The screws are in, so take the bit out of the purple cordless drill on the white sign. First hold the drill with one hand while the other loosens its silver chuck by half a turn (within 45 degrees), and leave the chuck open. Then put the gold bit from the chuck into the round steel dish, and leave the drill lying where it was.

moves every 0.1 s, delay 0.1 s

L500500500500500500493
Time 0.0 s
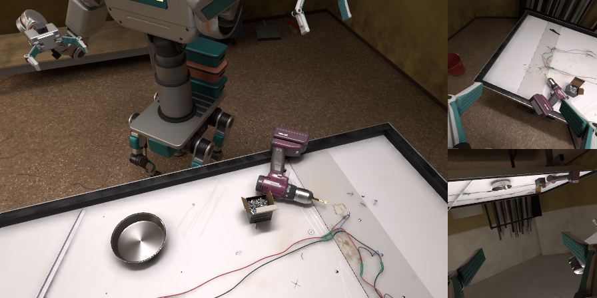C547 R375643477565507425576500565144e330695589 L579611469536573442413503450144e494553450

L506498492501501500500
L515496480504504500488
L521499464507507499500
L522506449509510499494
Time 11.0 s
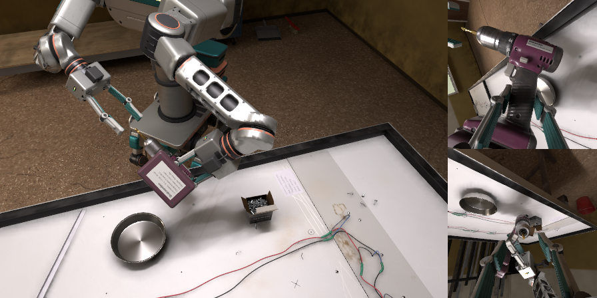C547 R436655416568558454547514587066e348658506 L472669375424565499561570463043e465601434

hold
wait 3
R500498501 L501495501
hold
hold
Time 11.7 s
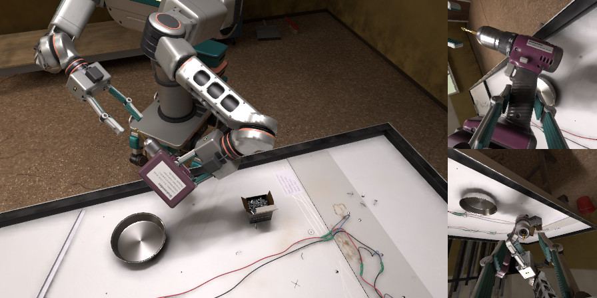C547 R436655416567558454548514587066e348658506 L472669375424564499560571463043e466601434

hold
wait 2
Re491492499
Re482482498
Re474473498
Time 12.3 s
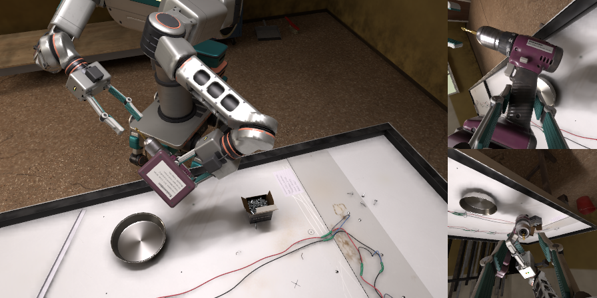C547 R436655416568558454548514587066e348657506 L472669375424564499560571463043e466601434

Re472467498
Re474465498
R507506497
R517514491
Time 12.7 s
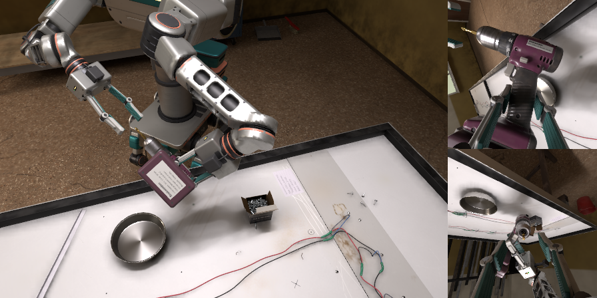C547 R436655416567558454548514587066e340648505 L472669375424564499560571463043e466601434

R527523485499500499500
R533527480
R534528480
R531525481 L500496501501500502500
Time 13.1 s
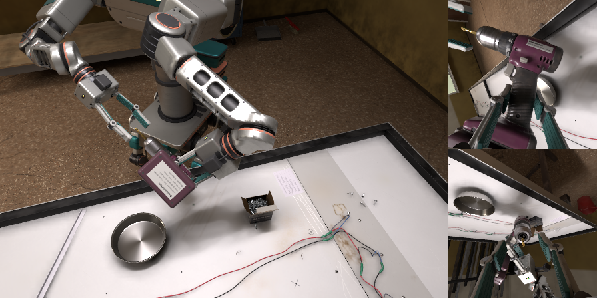C547 R444661411568557454548514587066e347648502 L472669375424565499560571463043e466601434

R526521484
R520516487
R513511492
hold
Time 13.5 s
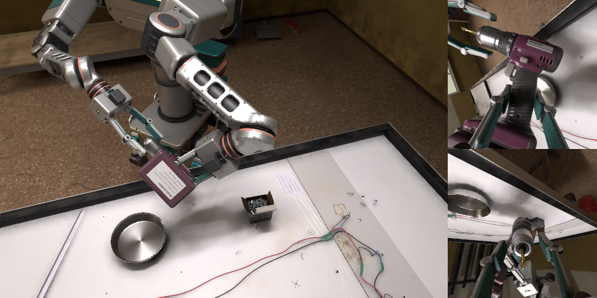C547 R451667406568557454547514587066e354649500 L472669375423564499560571463043e466601434

R503502499
R501500500500500500460
R500500500500500500460
R500499501500500500460
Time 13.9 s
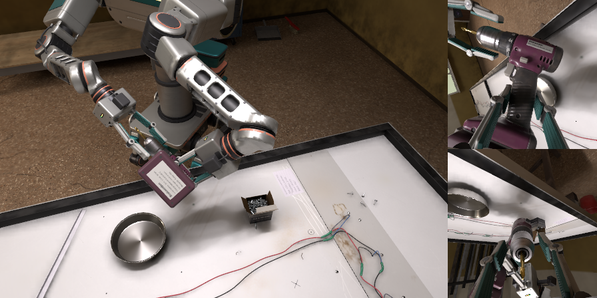C547 R453669405568557453548514587064e356649500 L472669375423564499560571463043e466601434

R500499501500500500460
R500499501500500500490
R500499501500500500490
R500499501500500500490
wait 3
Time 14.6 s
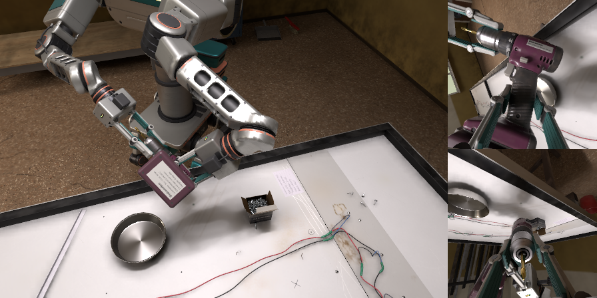C547 R453669405568557453548514587042e356649500 L472669375423564499560571463043e466601434

hold
R500499501510509493500
R500499501522519485500
R500499501535530476500 L501496500500499501500
R500499500543537470500e505508502
R500499500548541466500e501502500
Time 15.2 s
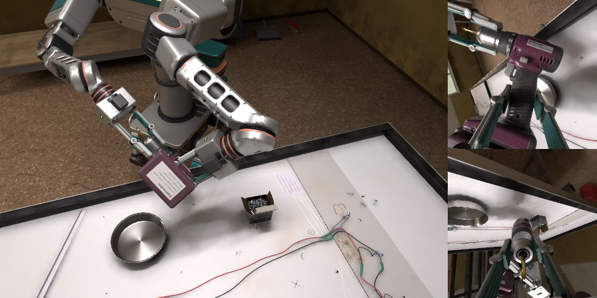C547 R453669405568557453560494580041e357651500 L472669375423564500560571464043e467601433

R500499500550542465500
R500499501551543465500e500500500
R500499501552543464500e500498499
R500500501552543464500
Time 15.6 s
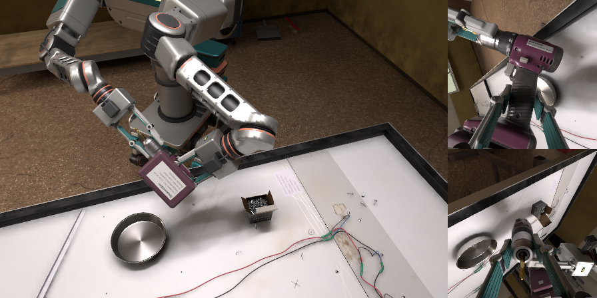C547 R453669405567557453572434523041e358652500 L472669375423564498560571464043e466601434

R499500500552543464500e500499500
R499500501552542464500e499499500
R499500501551543464500e499499499
R499499501551543465500e499498499
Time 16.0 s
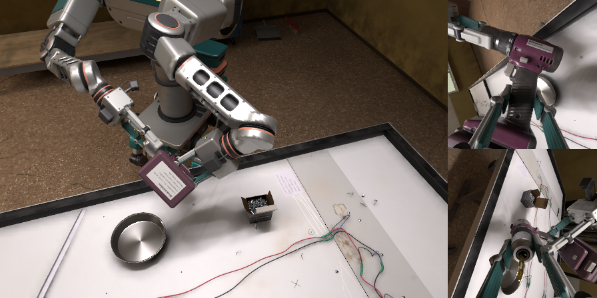C547 R453669405568557453537419455041e358652500 L472669375424564498561571464043e465601434

R500499501552543465500e499499500 L501496501
R499500501550541466500e499499500
R499500501547539467500e499499500
R499500501537530474500e497498500
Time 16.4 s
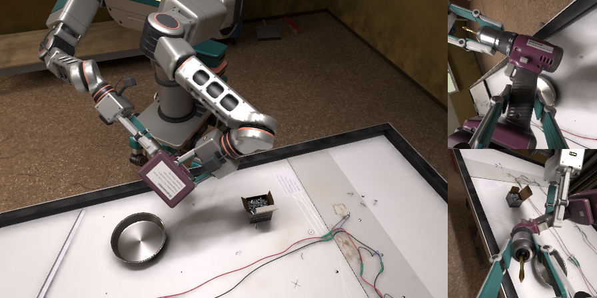C547 R453669405567557453488446417041e358652500 L472669375424564498561571464043e465601434

R499500502524519484500
R499500502512509492500
hold
hold
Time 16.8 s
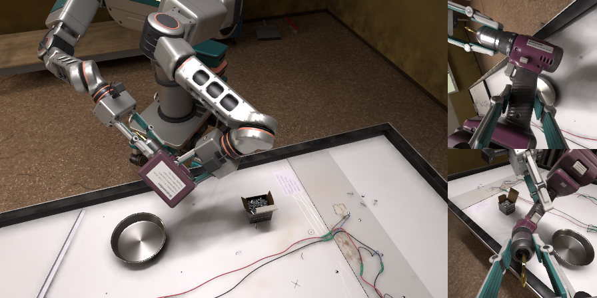C547 R453669405568557453456480413041e357651500 L472669375424565498561571464043e465601434

hold
R499500502500500500517
hold
hold
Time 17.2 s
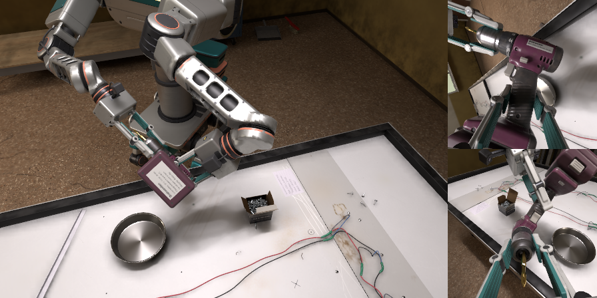C547 R453669405567557453455481413042e357651500 L472669375424564498561571463043e465601434

hold
R500499501500499500508
R496495504
R489489508
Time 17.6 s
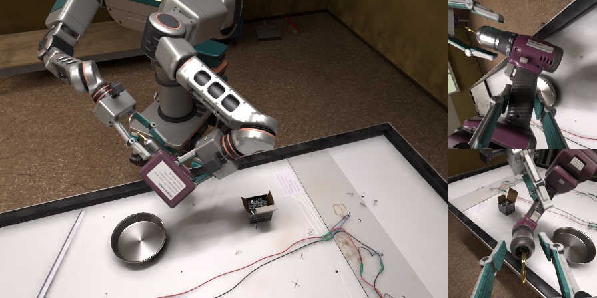C547 R453669405568557453455481413066e357651500 L472669375423564498560571463043e466601434

R478480516500500500500
R468472522
R460466528
R456462532
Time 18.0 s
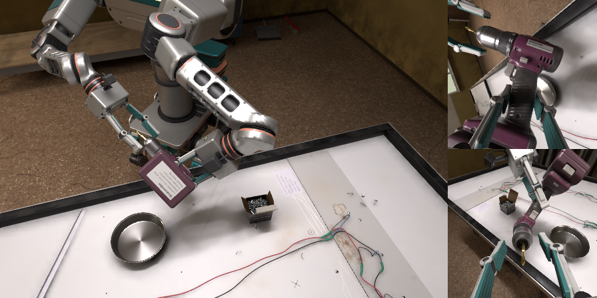C547 R446663409568557453455481413066e351650502 L472669375423564498560571463043e466601434

R462468528
R475478519 Le495512500
Le492520501
Le490528501
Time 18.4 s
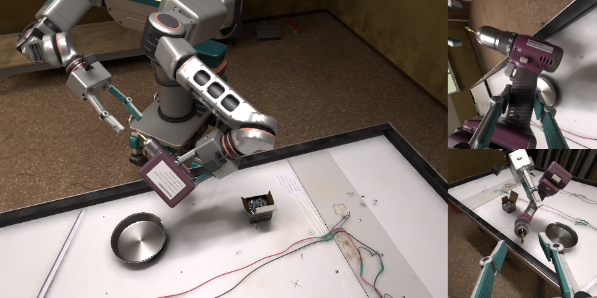C547 R435654417567557453455481413066e339648506 L472669375423564498560571463043e466601434

Le489533501
R498498502 L501497501e491533501
R488490509 L509498505498503499500e497513501
R474477519 L523500513495506496500e505493499
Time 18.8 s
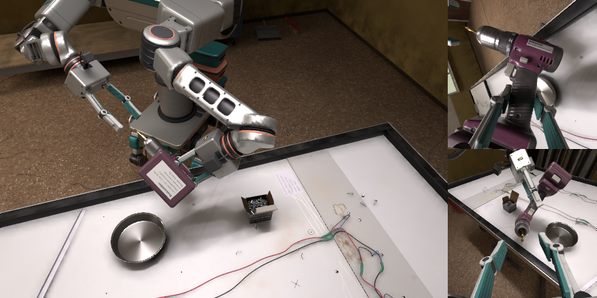C547 R435653418568557453455481412067e337647506 L472669375424565499560571463043e463611434

R463468526 L539502521492510492500e511475498
R458464530 L550502527490513489500e516466497
R462468528 L556503530491516487500e517469497
R468472524 L558503531492518486500e516475497
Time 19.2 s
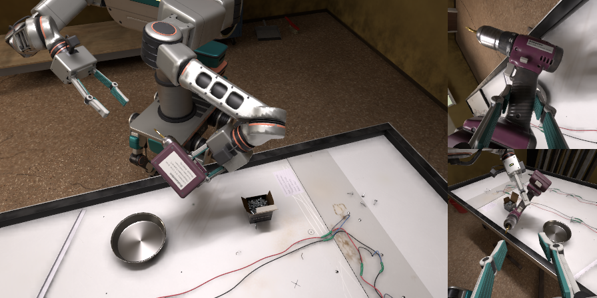C547 R424645425568557453455481413066e329645510 L483670381430571500562561450043e464606434

R478482517 L556503530493519486500e517480496
L555503528494520486500e514485497
R495495505 L552502526495521487500e514487497
L551502524496521487500e513490497
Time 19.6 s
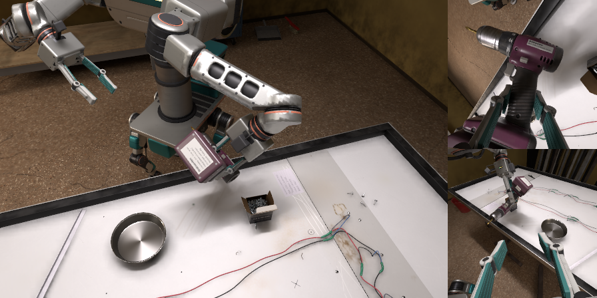C547 R418639430568557453455481413066e322642514 L500672390443582505558545433043e469600432

L548501522497522487500e510492498
L545501521498522488500e509494498
L543500519499523488500e506496499
L541501518499523488500e505497499
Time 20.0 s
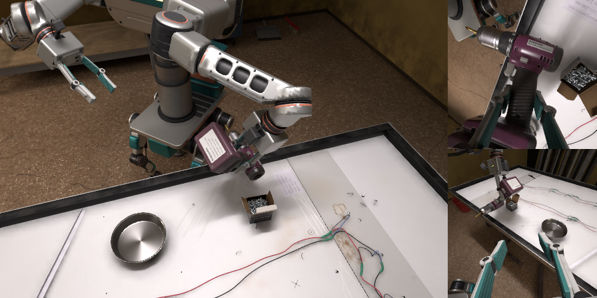C547 R417639430568557453455481413066e322641515 L514674396457589513546534418043e472599432

L538500516499523488500e501499500
L536500516500523489500e498501501
L534500515500524489500e497501501
L533500514501524489500e495502502
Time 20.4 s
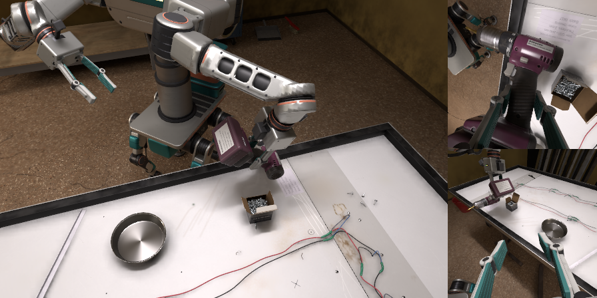C547 R417639430568557453455481413066e322641515 L527676402475595520526526407043e472600431

L531500512500524490500e495501502
L529500512500524490500e492503503
L527500511500524491500e491505503
L526500510500525491500e489505504
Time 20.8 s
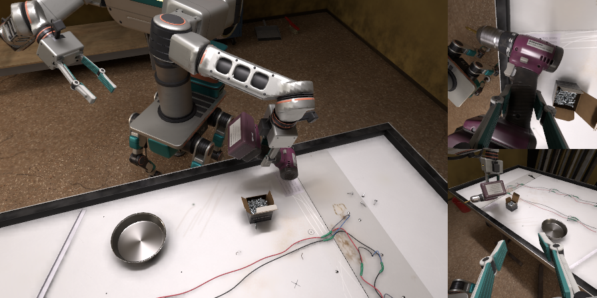C547 R418639430568557453455481413066e322641515 L537677405491597522503523403043e470601432

L524500509500525491500e487504505
L523499509500525492500e488503505
L521500508500525492500e486503506
L519500508500525493500e486503506
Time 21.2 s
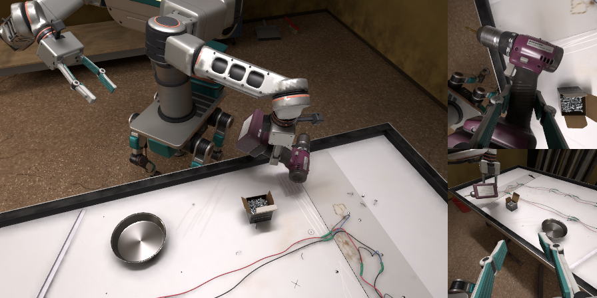C547 R418639430568557453455481412066e322641515 L543679408503598521481521404043e467602433

L518500508499525493500e485502507
L516500508499524494500
L515500507499525494500e483513507
L513501507499525494500e483514507
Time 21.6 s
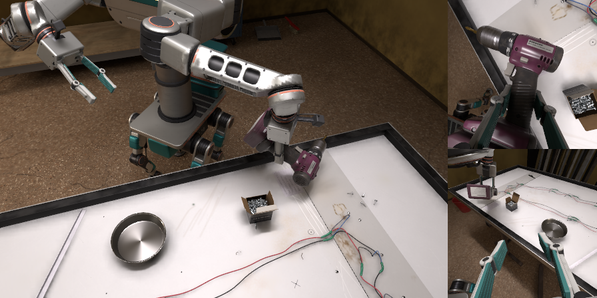C547 R418639430568557453456481413067e322641515 L549680410515598515455521413043e463603435

L512501506498525495500e483521506
L510501505497525496500e485518506
L510501506497525496500e489513505
L508502506497525497500e489509505
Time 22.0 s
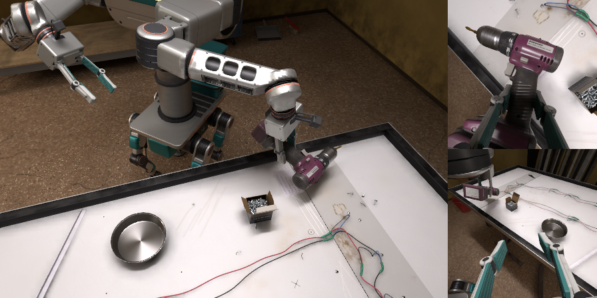C547 R418639430568557453455481412067e322641515 L552682411521597507435520426043e460608436

L506502506497525497500e490505505
L504503506497525498500e494506503
L503503506496525499500e495503502
L502503506496525499500e498499501
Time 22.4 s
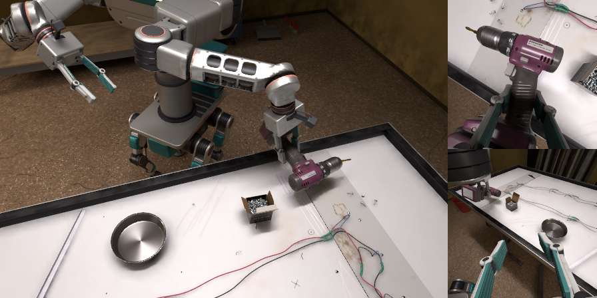C547 R418639430568557453455481412066e322641515 L554684413523597496418518446043e458610437

L501503506496524500500e499499500
L499503506496524500500e502496499
L497504506496524501500e506493497
L495506507495525502500e508489496
